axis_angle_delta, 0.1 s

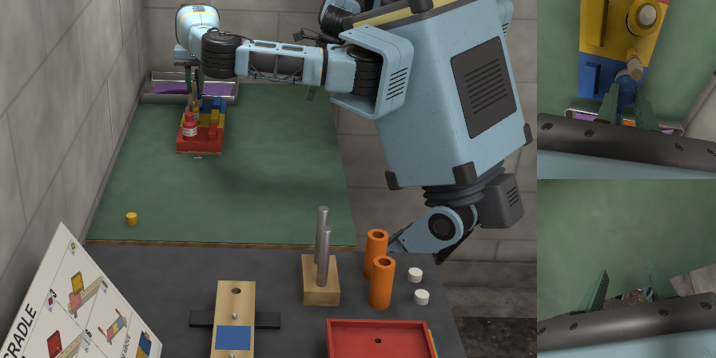R 300 141 141, 21 15 -97, 57 -82 0, 54. L 599 301 104, 0 0 -100, 73 69 0, 23. Base. Camera -816 1535 898, 58 -64 -50, -73 -68 3

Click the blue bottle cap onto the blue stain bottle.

right position: 0.0 0.0 0.0
left position: 0.0 -0.1 0.3; rotation: 0.14 0.99 0.05 0.3; gripper: 0.1
base: 0.0 0.0 0.0
